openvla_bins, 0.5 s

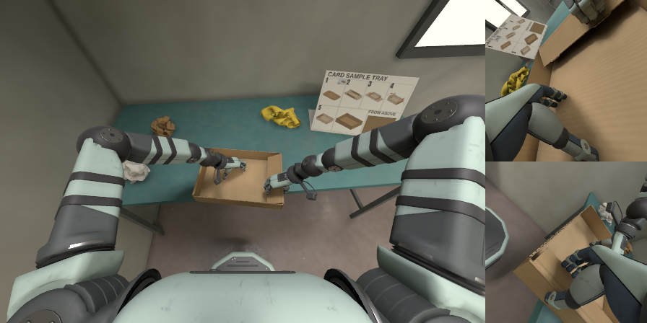R 137 122 667, 6 58 81, -99 -4 10, 48, tips 12 9 105, 18 68 105, 4 70 105, -11 67 103. L -37 54 764, 2 56 83, -89 39 -24, 81, tips 14 14 102, 17 -87 105, 4 -94 103, -10 -90 103. Base. Head 0 55. Camera 1467, 0 -57 -82

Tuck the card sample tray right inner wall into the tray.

133 131 131 124 157 108 16 129 139 124 128 120 127 128 122 127 128 124 128 128 128 128 128 128 128 244 128 128 128 128 128 128 128 128 128 128 128 128 128 128 128 128 128
